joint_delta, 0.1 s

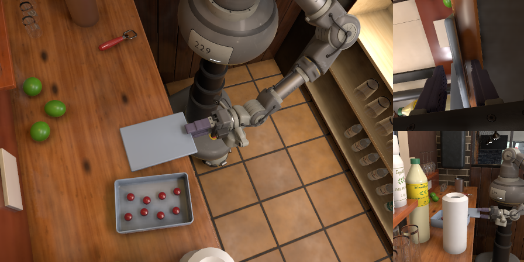R joints -101 113 -44 107 -18 35 64, 409 61 7, 71 -71 0, 0 0 -100, 36. Torso joints 335. Camera 759 147 834, -40 -7 -91, -43 90 12

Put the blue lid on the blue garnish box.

R502499500500495500504464
